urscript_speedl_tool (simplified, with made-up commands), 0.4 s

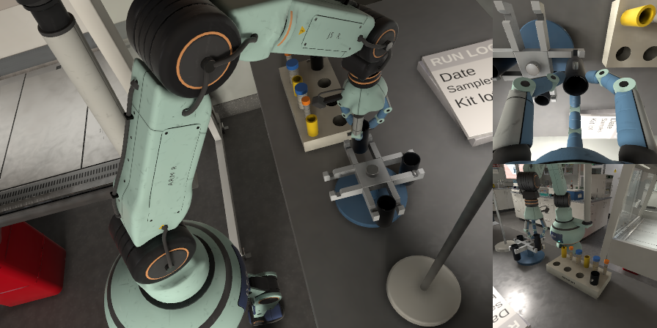R 105 697 531, -1 100 1, 35 -1 94, 33, tips 0 -24 146, 22 13 147, -20 12 146. Base. Camera 874, -18 82 55, 98 22 0

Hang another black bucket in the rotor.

speedl(in_tool([-0.002, 0.001, 0.104, 0.00, 0.00, 0.00]), a=5)
rq_move(223)
set_thumb([0.000, 0.000, 0.000])
set_index([0.000, 0.000, 0.000])
set_middle([0.000, 0.000, 0.000])
set_base([0.000, 0.000, 0.000])
